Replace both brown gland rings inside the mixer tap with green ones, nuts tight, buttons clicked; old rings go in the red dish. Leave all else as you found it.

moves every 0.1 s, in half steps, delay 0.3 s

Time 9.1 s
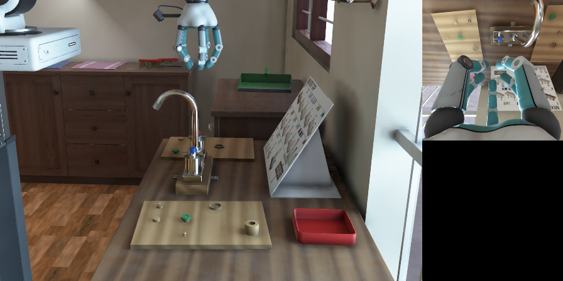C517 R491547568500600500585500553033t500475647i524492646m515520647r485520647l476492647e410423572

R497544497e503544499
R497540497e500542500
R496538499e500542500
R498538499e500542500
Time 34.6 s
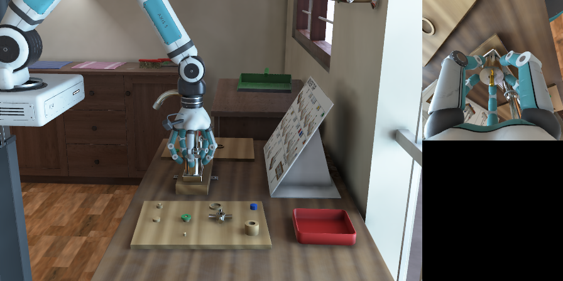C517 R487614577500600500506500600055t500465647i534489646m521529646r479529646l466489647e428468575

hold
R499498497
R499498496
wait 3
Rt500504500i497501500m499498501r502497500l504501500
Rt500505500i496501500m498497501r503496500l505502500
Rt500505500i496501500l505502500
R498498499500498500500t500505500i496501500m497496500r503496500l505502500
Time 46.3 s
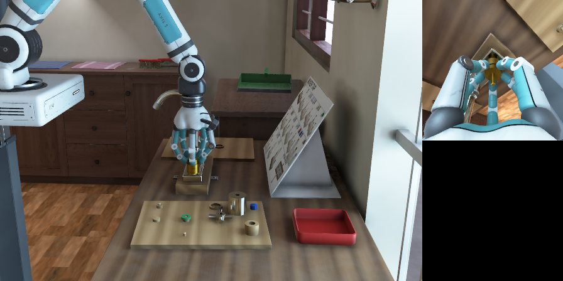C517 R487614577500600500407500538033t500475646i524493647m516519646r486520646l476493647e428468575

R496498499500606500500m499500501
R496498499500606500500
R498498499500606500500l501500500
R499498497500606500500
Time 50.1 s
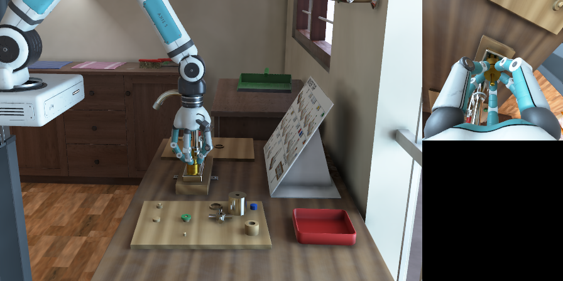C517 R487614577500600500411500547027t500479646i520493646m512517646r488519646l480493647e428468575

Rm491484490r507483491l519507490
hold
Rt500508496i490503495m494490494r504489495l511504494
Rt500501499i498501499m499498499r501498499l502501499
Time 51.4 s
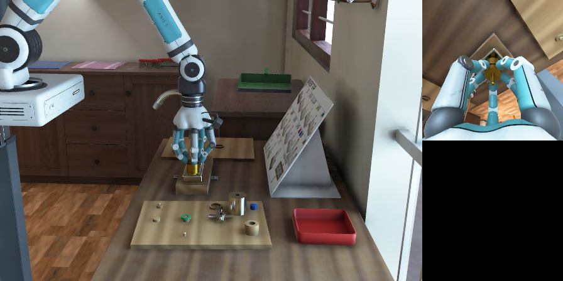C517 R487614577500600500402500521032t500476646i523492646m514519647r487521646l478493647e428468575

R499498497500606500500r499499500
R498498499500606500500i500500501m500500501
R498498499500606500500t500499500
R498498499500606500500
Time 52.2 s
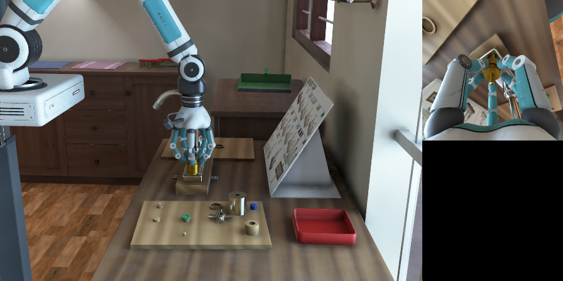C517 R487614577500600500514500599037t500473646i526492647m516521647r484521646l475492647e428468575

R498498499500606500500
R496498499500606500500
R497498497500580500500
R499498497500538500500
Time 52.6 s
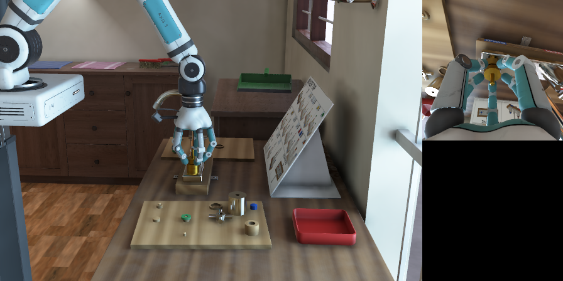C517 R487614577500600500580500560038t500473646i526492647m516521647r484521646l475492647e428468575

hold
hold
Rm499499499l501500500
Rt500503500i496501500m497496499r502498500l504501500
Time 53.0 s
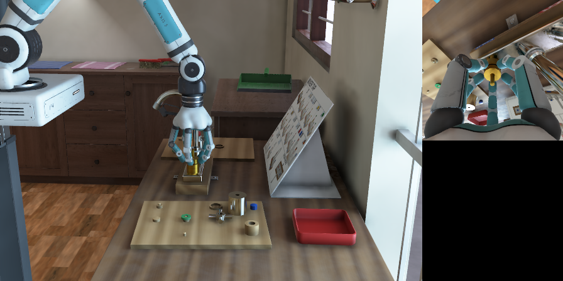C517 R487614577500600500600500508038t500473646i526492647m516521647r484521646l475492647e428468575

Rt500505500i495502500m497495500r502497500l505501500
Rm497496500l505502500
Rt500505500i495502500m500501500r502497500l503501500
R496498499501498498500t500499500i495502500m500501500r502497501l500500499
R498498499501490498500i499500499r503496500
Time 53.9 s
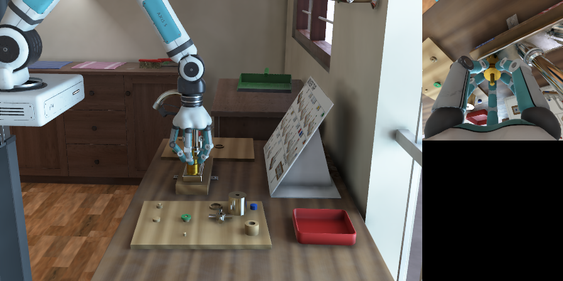C517 R487614577500600500599500515032t500475647i521494647m514520647r486518648l477492647e428468575

R499498497500392500500t500512495i482504491m489485491r510487491l519508490
R498496499500394500500t500513494i482504490m489484490r511487491
R498496499500394500500
R498498499500394500500l519508489
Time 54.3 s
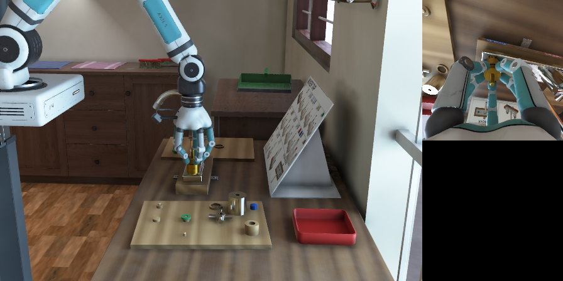C517 R487614577500600500563500578028t500478646i520495646m512518646r487517646l479492647e428468575

R498498499500394500500
R498498499500392500500
R498498499500392500500
R498498499500394500500
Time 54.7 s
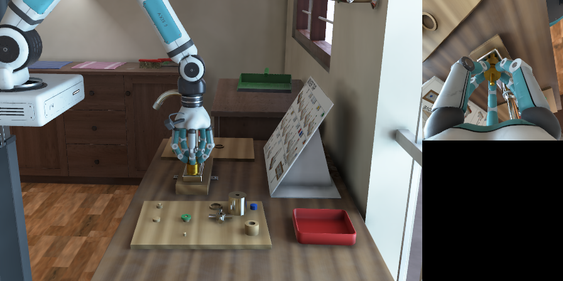C517 R487614577500600500490500599027t500478646i520495646m512518646r487517646l480492647e428468575

R498498499500394500500
R498498499502394501500r510487491l518509489
R498498499502410501500
R498498499500450500500
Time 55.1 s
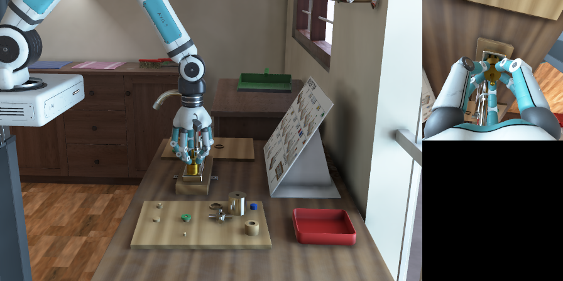C517 R487614577500600500422500563027t500478646i520495646m513518646r487517646l480492646e428468575

R498498499501484498500
hold
hold
Rt500508496i488503494m493490494r506492495l511506494
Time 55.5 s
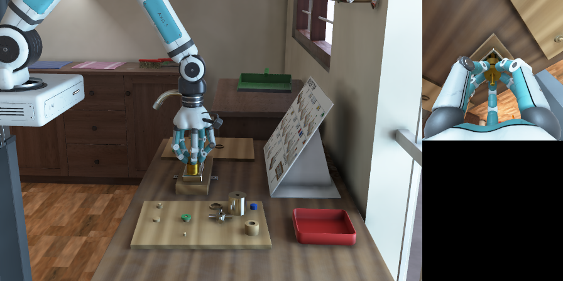C517 R487614577500600500401500516027t500478646i520495646m513518646r488517646l480493646e428468575

Rt500501499i498500499m499498499r501499499l502501499
Rt500499500i501500500m500501500r500501500l499500500
R498498499500502500500
Rt500499500m500500499r499500500l499500500
R498498499500508500500i500500499m500500499r499500500
R498498499500544500500t500497500i502499500m502502500r498502500l497499500
R498498499500584500500i503499500
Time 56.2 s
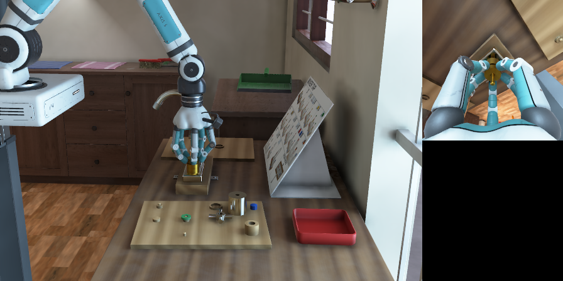C517 R487613577500600500401500516031t500477646i522494647m514519647r487519647l478492647e428468575

R496498499500602500500i503499500m501502500
R496498499500606500500i502499499
R498498499500606500500
R499498497500606500500i501499500
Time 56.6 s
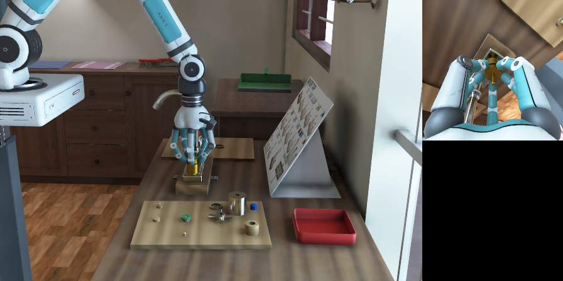C517 R487613577500600500411500546035t500474647i524493647m515521647r485520647l476492647e428468575

R499498497501606498500r499501500l499500500
R499498497501606498500
R498498499502606501500
R498498499502606501500
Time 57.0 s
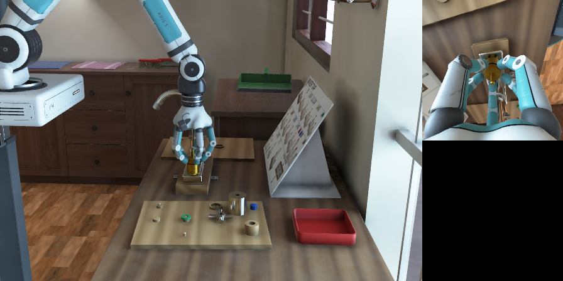C517 R487613577500600500470500595037t500474646i526493646m516522646r485521647l475491647e428468575

R499500497500606500500
R497498497500606500500
R498498499500606500500
R498498499500606500500
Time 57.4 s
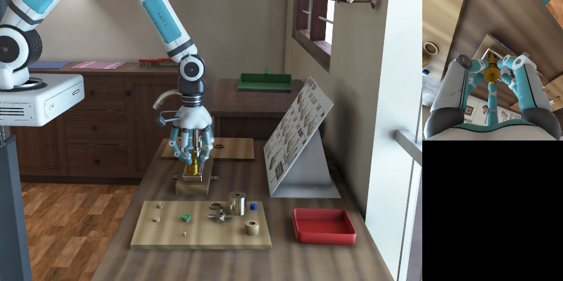C517 R487613577500600500546500589038t500474646i526492646m516522646r484522647l474491647e428468575

R498498499500590500500
R499498497500550500500
hold
hold
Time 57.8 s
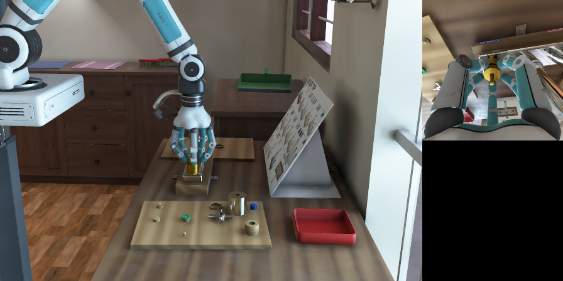C517 R487613577500600500595500530038t500474646i526492646m516522646r484522647l474491647e428468575

hold
hold
Rt500503500i498500500m499498500r502498500l503501500
Rt500505500i496501500m497496500r503496500l505502500
Ri496501500l505502500
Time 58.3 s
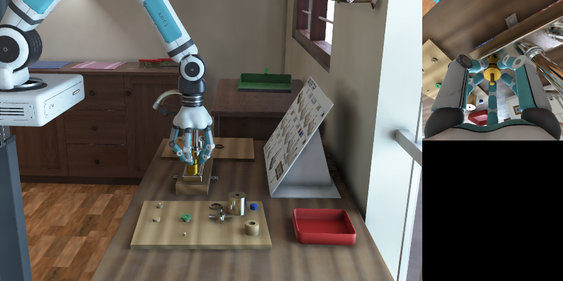C517 R487613577500600500600500509038t500474646i526492646m516522646r484522647l474491647e428468575

Rt500505500i495501500m497496500r503496500l505502500
Rt500499500i495501500m497496500r503496500l501500499
R498500499500492500500t500501499i499500499m499499499r501499499l503501498
R498500499500456500500t500506497i493502496m495493496r505493496l510503495
R496500499500416500500t500511495i488504493m493489493r509489493l515505493
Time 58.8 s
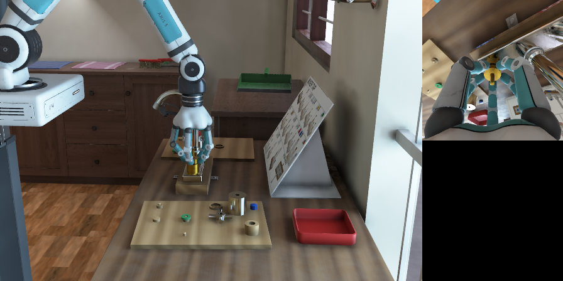C517 R487613577500600500600500509030t500477647i523493647m513519647r486519647l477493647e428468575

R496498499500398500500
R498498499500394500500t500511495i486504493m492488493r510488492l516506492
R498498499500394500500t500512494i484504492m491486492r511486491l518506491
R498498499502394501500t500513493i483504491m490486491r511486490l518506490
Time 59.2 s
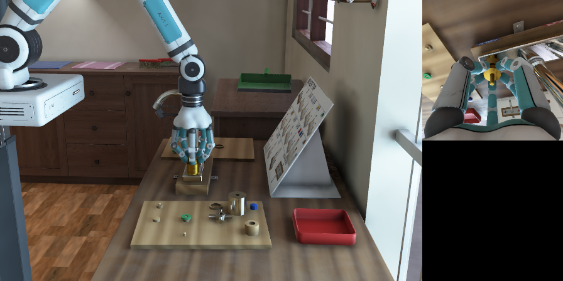C517 R487614577500600499592500540027t500478646i522494646m512517646r487517647l479493647e428468575

R498498499502394501500
R498496499500394500500
R498496499501394498500
R498496499501392498500
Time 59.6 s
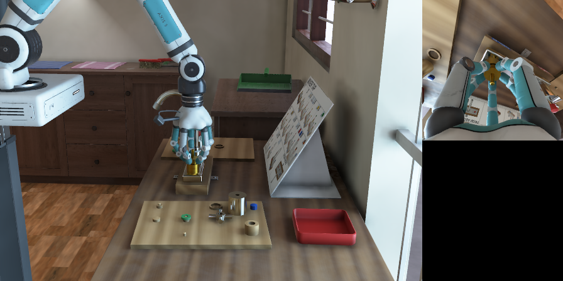C517 R487614577500600500537500593026t500478646i521494646m512517646r487517646l479493647e428468575

R499496497500392500500
R498496499500394500500
R498496499500394500500
R498496499500394500500
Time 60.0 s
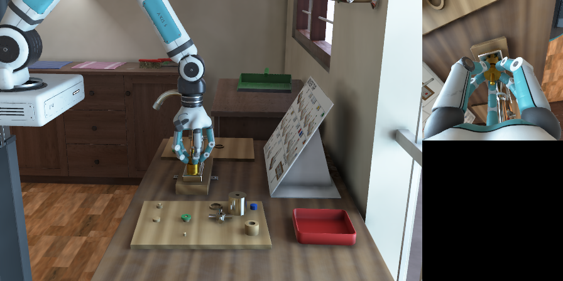C517 R487614577500600500461500592026t500479646i521494646m512517646r487517646l479493646e428468575

R498496499500410500500i483503492r511487491l518505491
R498498499500450500500
hold
Rt500512494i484502492m490488492r510488492l516504492
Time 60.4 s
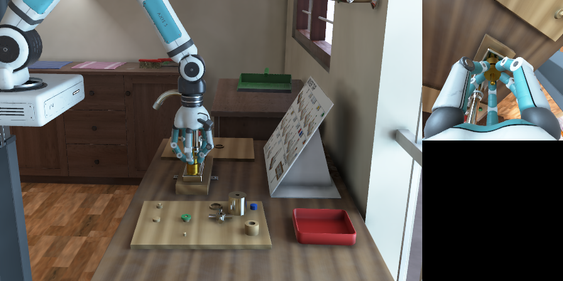C517 R487613577500600500407500537026t500479646i521494646m513517646r487517646l479493646e428468575

Rt500513494i482503491m489487491r511487491l518504491
Rt500508496i489502495m493492495r507492495l511503495
Rt500501499i498501499m499498499r501498499l502501499
Rt500499500i501500500m500501500r499500500l499500500
Rr499500500
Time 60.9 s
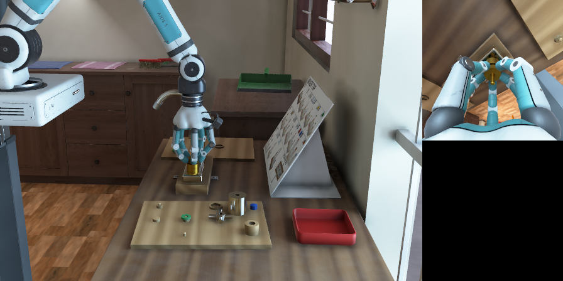C517 R487613577500600500401500516028t500478646i522493646m513517646r487518646l479493647e428468575

Rt500499500m500501500r500501500l499500500
Ri501500500r500501500
R498498499500518500500t500497499i503499499m502502499r498503499l497499499
R498498499501558498500m502502499
R499498497501590498500t500498500i502499500m502502499r499502500l498499500
R497498497502604501500i500500501m500501500
R499498497502606501500m500501501r499501501l499499501
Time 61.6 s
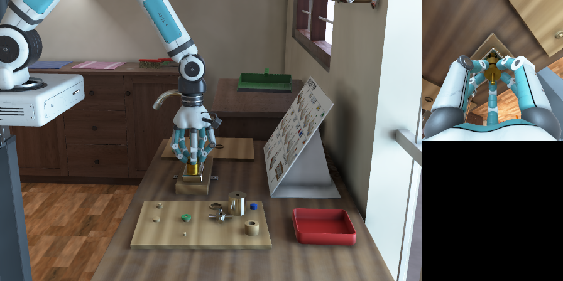C517 R487613577500600500404500526033t500475646i525493646m515519646r486520646l477493646e428468575

R499498497500606500500i499500500m500501501
R498498499500606500500t500499500
R498498499500606500500i500499500m500501500
R498498499500606500500
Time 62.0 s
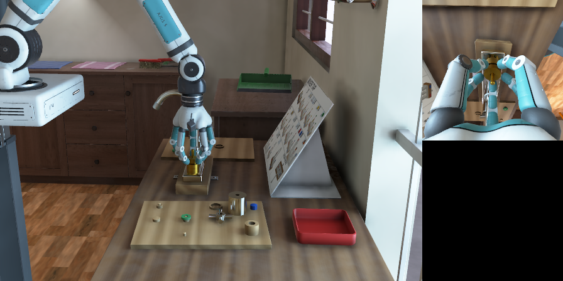C517 R487613577500600500448500586037t500474646i526492647m516521646r485521647l475492647e428468575

R499498497500606500500
R497498497500606500500
R499498497500606500500
R498498499500608500500
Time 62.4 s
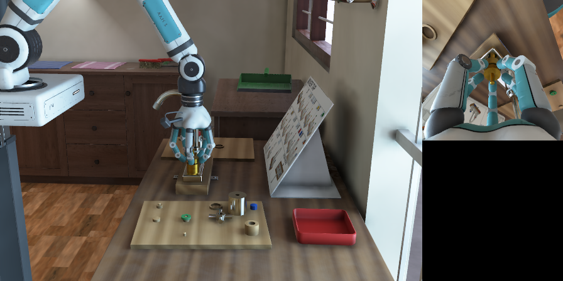C517 R487613577500600500524500597038t500473646i525492647m516522647r485522647l475492647e428468575

R498498499500608500500
R496498499500606500500
R499498497500578500500
R499498497500536500500
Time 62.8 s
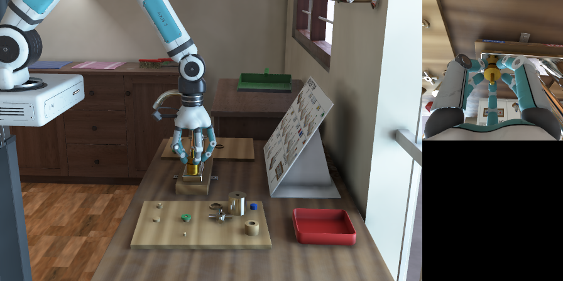C517 R487613577500600500586500551038t500473646i525492647m516522647r485522647l475492647e428468575

hold
hold
Rt500501500i498501500m499499500r501498500l503501500
Rt500504500i495502500m497496500r503496500l505502500
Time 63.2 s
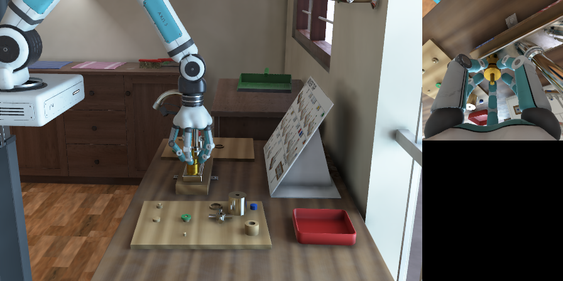C517 R487613577500600499600500508038t500473646i525492647m516522647r485522647l475492647e428468575

Rl506502500
Rt500504500i495502500m497496500r503496500l506502500
Rt500504500i499500500m497496500r500499499l501500499
R498500499501492498500t500499500m498498500
R498500499501454498500t500504498i492503496m496494497r505493496l509503496
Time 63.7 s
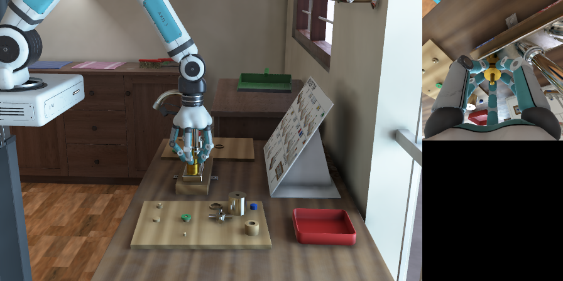C517 R487613577500600499600500509032t500476646i522493647m514519647r486519647l478493647e428468575

R498500499500416500500t500509496i486505493m493490493r510487493l516506493
R496498499500398500500t500510495i486505492m493488492r510487493l517507492
R496498499500394500500t500511494i484505491m492487491r511486491l518507490
R498498499500394500500t500512493i482505490m491485490r511484490l520508488
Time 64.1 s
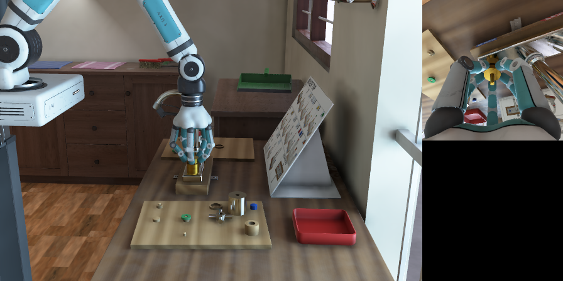C517 R487613577500600500595500531029t500477646i521493647m512518647r486518646l479492647e428468575

R498498499500394500500t500512494l520507489
R498498499500394500500l519507489
R499496497500394500500i483506491m491486491
R499496497500394500500
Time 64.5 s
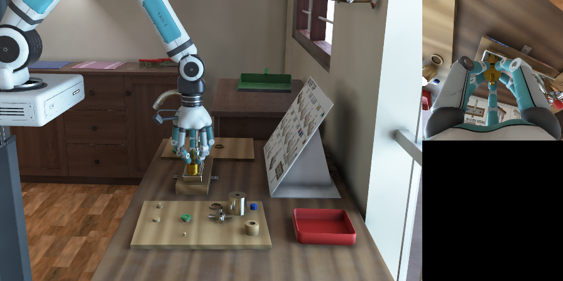C517 R487613577500600500546500589027t500478646i520493646m512517646r488518646l480493647e428468575

R498498499500392500500
R498498499500392500500
R498498499500394500500
R498498499500394500500
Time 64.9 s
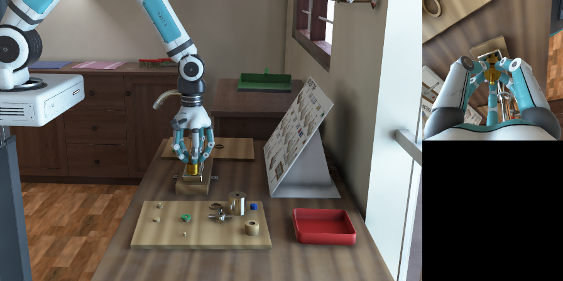C517 R487613577500600500470500595027t500478646i520493646m512517646r488518646l480493647e428467575

R498498499500394500500i483507490r509484491
R498498499500410500500
R498498499500450500500
R498498499500484500500
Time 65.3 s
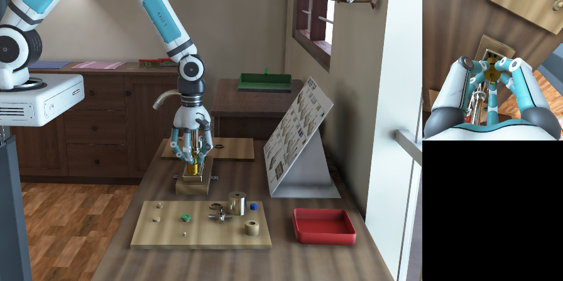C517 R487613577500600500411500546027t500478646i520493646m512517646r488518646l480493647e428468575

hold
hold
Rt500507497i489504495m495491495r505490495l512505494
Rt500501499i498501499m499498499r501498499l502501499
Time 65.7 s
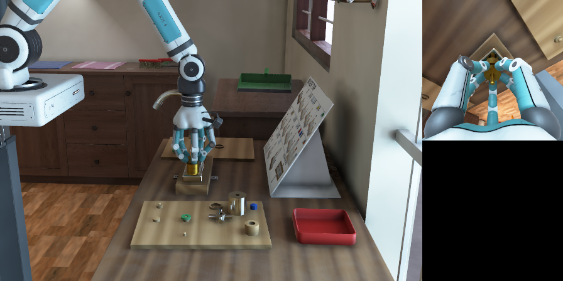C517 R487613577500600500401500515027t500478646i520493646m512517646r488518646l480493647e428468575

R498498499500502500500t500499500i501500500m500501500r500501500l499500500
R498498499
R498498499500502500500t500499500m500500499r499500500l499500500
R498498499500508500500i500500499m500500499r499500500
R498498499500544500500t500497500i502499500m501502500r498502500l498499500
R498498499500584500500m501502500
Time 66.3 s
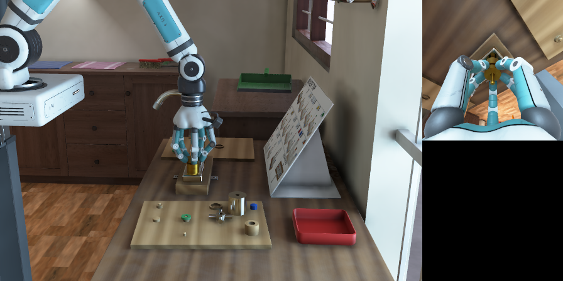C517 R487613577500600500401500516031t500476646i522493647m513519647r487519647l478493647e428468575

R498498499500602500500t500499500i502500500
R496498499500606500500t500501500
R497498497500606500500m501501500l499500500
R499500497500606500500i501500500r499500500l498500500
